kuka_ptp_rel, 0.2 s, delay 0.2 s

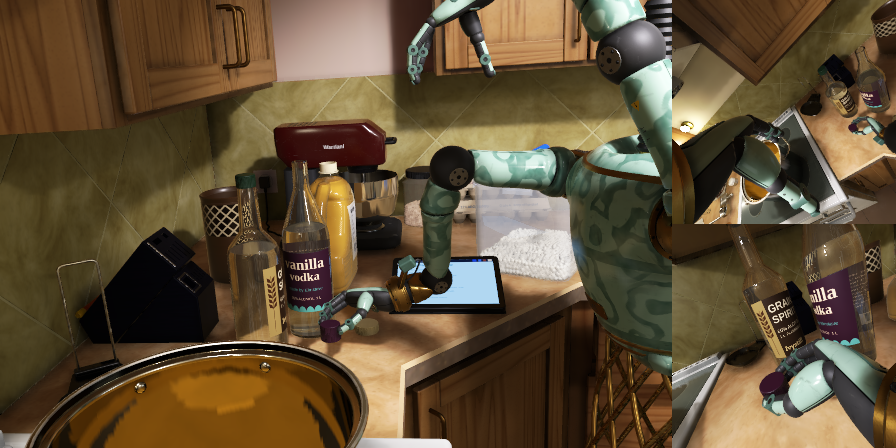R joints 105 -9 -12 107 -2 74 91, 511 -168 998, 69 62 -38, 67 -75 0, 29, tips 13 16 104, 18 59 105, 3 58 105. L joints 163 -14 65 25 134 108 -142, 329 -13 1414, 0 0 -100, -100 0 0, 81, tips 13 10 103, 18 -89 104, 3 -89 105. Torso joints 786. Camera 514 840 1448, -2 -97 -26, -100 4 -7

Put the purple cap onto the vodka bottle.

R: PTP_REL {A1 10.25, A2 0.90, A3 -3.55, A4 6.00, A5 -7.53, A6 -2.67, A7 3.16}
R: GRIP(14.9)
L: PTP_REL {A1 0.36, A2 0.43, A3 -0.70, A4 1.15, A5 0.87, A6 -0.59, A7 0.30}
